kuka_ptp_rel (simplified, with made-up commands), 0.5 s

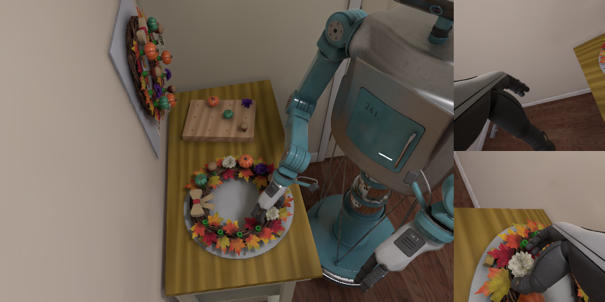R joints 19 13 -43 105 -5 -80 45, 440 -83 82, 0 1 -100, 100 0 0, 57, tips 14 10 124, 21 83 125, 4 83 125. L joints 120 67 -109 134 66 -73 72, 421 250 357, 0 0 -100, -100 0 0, 96, tips 15 12 123, 21 -106 124, 4 -106 125. Torso joints 405. Base. Camera 743 291 1046, -27 -55 -79, -83 55 -10

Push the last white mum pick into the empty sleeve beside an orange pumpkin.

R: PTP_REL {A1 -0.02, A2 0.01, A3 -0.01, A4 0.05, A5 -0.02, A6 -0.02, A7 0.01}
R: GRIP(47.4)
R: SET_thumb({thumb_x 0.4, thumb_y 5.3, thumb_z -0.3})
R: SET_index({index_x -0.2, index_y -6.3, index_z 0.1})
R: SET_middle({middle_x 0.0, middle_y -5.1, middle_z 0.0})
